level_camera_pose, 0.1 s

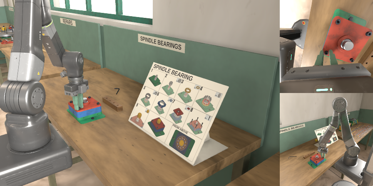R -297 504 1121, 0 100 0, 52 0 85, 19. Base. Camera 576, -1 37 93, 100 2 0
R426626530500600500552500585019 B500500500

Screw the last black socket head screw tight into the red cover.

R426626530500600500503500600019
